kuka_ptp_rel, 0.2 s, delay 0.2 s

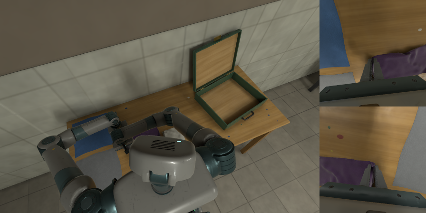R joints 55 -1 -90 94 54 -97 93, 431 117 14, 2 -8 -100, -3 100 -8, 15. L joints 70 31 -101 99 76 -70 -108, 528 122 15, -10 -8 -99, 3 -100 7, 8. Torso joints 807. Base. Camera -27 19 1168, 51 -17 -84, -37 -93 -4

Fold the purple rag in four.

R: PTP_REL {A1 0.01, A2 0.02, A3 0.00, A4 0.02, A5 0.04, A6 -0.10, A7 0.00}
R: GRIP(8.6)
L: PTP_REL {A1 0.01, A2 -0.06, A3 0.02, A4 -0.15, A5 0.06, A6 -0.03, A7 -0.09}
L: GRIP(5.3)
